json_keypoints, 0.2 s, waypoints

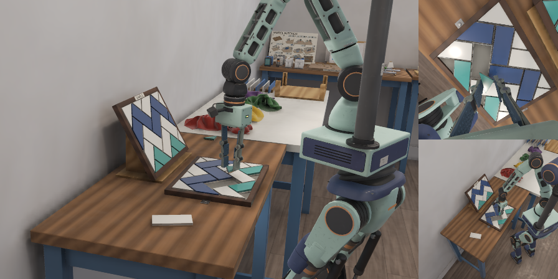R 262 286 69, 0 0 -100, 99 11 0, 30. Base. Camera -638 1360 554, 65 -70 -29, -72 -69 4
{"arm": {"points": [261.8, 286.5, 189.3, 236.9, 283.8, 69.3, 287.1, 289.1, 69.4]}, "base": [0.0, 0.0, 0.000]}

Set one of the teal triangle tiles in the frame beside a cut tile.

{"arm": {"points": [204.3, 319.3, 189.2, 182.2, 312.9, 69.3, 224.8, 326.5, 69.1]}, "base": [-0.1, 0.2, 0.000]}
